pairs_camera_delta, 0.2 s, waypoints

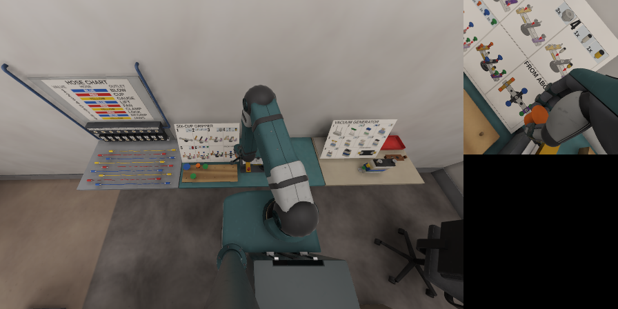R 39 7 1028, 0 47 88, -27 -85 45, 18, tips 15 29 124, 23 62 125, 7 62 125. Head 0 62. Camera 1037, 0 -47 -88

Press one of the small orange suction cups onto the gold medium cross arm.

position x=+41 y=-38 z=+0 rotation rx=+0.0 ry=+3.0 rz=+4.6 grip=-1 thumb thumb_x=+0 thumb_y=+0 thumb_z=+0 index index_x=+0 index_y=-1 index_z=+0 middle middle_x=+0 middle_y=-1 middle_z=+0
